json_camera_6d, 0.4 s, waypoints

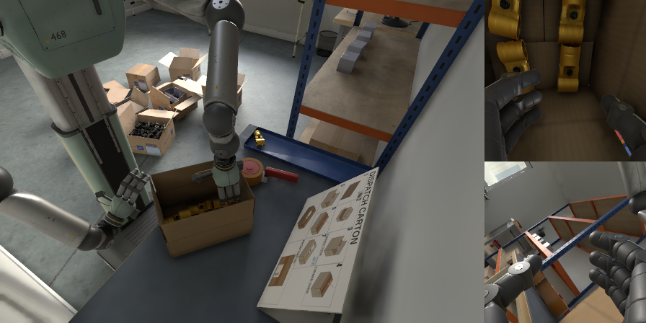R -345 55 877, 50 -84 20, 15 -14 -98, 50, tips 0 -34 145, 23 33 146, 0 33 147, -23 33 147. L -55 89 821, -5 58 81, -31 -78 54, 63, tips 0 48 144, 23 -34 147, 0 -33 147, -23 -33 147. Base. Camera 776, 4 -69 -72
{"right": {"position": [-0.345, 0.055, 0.877], "rotation": [-0.854, -0.518, -0.055, 0.150, -0.143, -0.978], "gripper": 0.050, "thumb": [0.000, -0.034, 0.145], "index": [0.023, 0.033, 0.146], "middle": [0.000, 0.033, 0.147], "ring": [-0.023, 0.033, 0.147]}, "left": {"position": [-0.055, 0.089, 0.821], "rotation": [-0.950, 0.227, -0.216, -0.310, -0.781, 0.542], "gripper": 0.063, "thumb": [0.000, 0.048, 0.144], "index": [0.023, -0.034, 0.147], "middle": [0.000, -0.033, 0.147], "ring": [-0.023, -0.033, 0.147]}, "base": [0.000, 0.000, 0.000]}

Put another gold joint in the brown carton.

{"right": {"position": [-0.345, 0.054, 0.878], "rotation": [-0.853, -0.519, -0.055, 0.151, -0.145, -0.978], "gripper": 0.051, "thumb": [0.000, -0.035, 0.145], "index": [0.023, 0.034, 0.146], "middle": [0.000, 0.034, 0.147], "ring": [-0.023, 0.033, 0.146]}, "left": {"position": [-0.054, 0.005, 0.765], "rotation": [-0.948, 0.227, -0.222, -0.313, -0.781, 0.540], "gripper": 0.056, "thumb": [0.000, 0.040, 0.146], "index": [0.023, -0.033, 0.146], "middle": [0.000, -0.033, 0.147], "ring": [-0.023, -0.033, 0.147]}, "base": [0.000, 0.000, 0.000]}
